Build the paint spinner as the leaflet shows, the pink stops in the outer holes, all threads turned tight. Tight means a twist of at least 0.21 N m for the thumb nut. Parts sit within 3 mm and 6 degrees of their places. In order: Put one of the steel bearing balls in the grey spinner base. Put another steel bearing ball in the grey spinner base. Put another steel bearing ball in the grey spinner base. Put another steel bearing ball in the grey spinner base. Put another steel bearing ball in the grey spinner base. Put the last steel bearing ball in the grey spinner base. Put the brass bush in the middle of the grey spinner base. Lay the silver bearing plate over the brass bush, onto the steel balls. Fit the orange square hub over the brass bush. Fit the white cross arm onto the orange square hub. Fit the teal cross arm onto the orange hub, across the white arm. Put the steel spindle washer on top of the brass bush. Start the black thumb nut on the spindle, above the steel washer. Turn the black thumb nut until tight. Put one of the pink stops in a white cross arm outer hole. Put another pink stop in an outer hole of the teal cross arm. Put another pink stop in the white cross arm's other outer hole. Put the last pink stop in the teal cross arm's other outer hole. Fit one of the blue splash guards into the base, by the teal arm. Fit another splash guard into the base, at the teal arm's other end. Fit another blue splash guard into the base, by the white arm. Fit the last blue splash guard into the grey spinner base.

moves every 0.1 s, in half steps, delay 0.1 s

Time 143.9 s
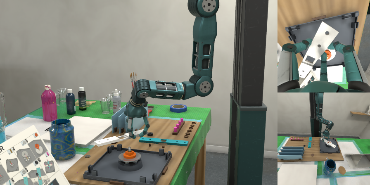C515 R495654648501600502554502416039t500456653i517510650m483510649e567598649

R504492492501462502500
R504494492500462500500i480487487m514491491
R504496492500462500500i480487487m514491491
R503498493501462502500i480487488m514490491
R503504493501462502500i481487488m514491492
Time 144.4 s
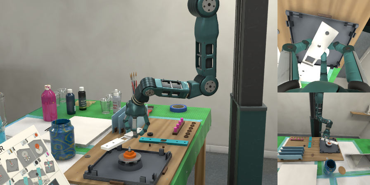C515 R496652646500600504580503440039t500456653i517510650m483510649e573598651

R503508493501464502500i481487488m513491492
R503518493499466503500i481487488m513491492
R503526493498472501500i481487488m513491492
R502536496500484500500i481487488m513490492
R502540499500492500500i481487488m513490492
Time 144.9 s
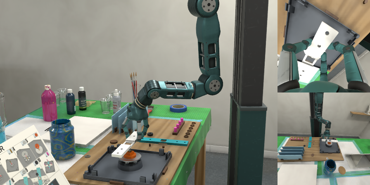C515 R496657644498600504594504466039t500456653i517510650m483510648e578598652

R502528499i481486488m513490492
Ri482486488m513490492
Ri482486488m513490492
Ri482486488m513490492
Ri482486488m513490492
R502500499498504501500i482486488m513490492
R503500498498508501500i482486488m513490492
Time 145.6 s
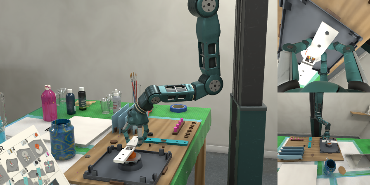C515 R497661644498600504595504468039t500456653i517510650m483510648e578598652

R503500498498510501500i482486488m513490492
R505500497498510501500i482486488m513489492
R505500497498508501500i482486489m513489492
R505500497500508500500i482485489m512489492
R504500495500510500500i482485489m512489492
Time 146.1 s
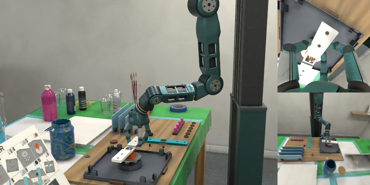C515 R498662643497600503592504460039t500456653i517510650m483510649e579598653

R504500495498510501500i483485488m512489492
R505502497498510501500i482485488m512489492
R505502497498508501500i483485488m512489492
R505500497498508501500i483485488m512489492
R505500497498510501500i483485488m512489492
